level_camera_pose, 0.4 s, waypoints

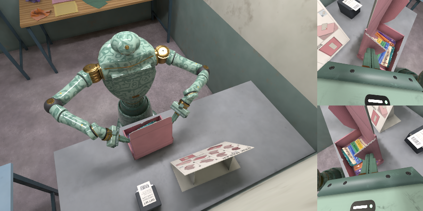R -171 1023 425, 74 67 4, 5 0 -100, 0. L 90 1022 548, -52 67 -53, -72 0 70, 0. Base. Camera 2039, 1 84 55, 100 -1 0
R457756356574567504505500400000 L522756387448567447428500570000 B500500500

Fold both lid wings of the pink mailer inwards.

R458756357574567504505500400005 L521756387448567447428499570005
